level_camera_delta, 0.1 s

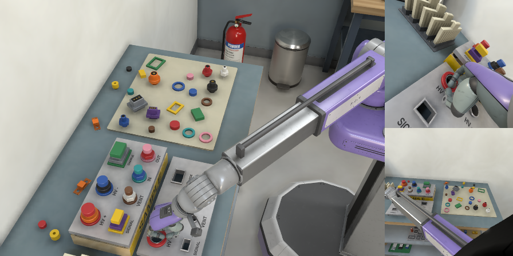R -68 1056 575, 7 100 0, -100 7 -1, 0, tips 18 38 104, 19 54 103, 7 34 78, -8 29 70, -18 31 63. Base. Camera 1086, 1 72 69, 100 -1 0

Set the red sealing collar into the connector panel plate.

R499498500t500499500i500501500m500500500 B500500500
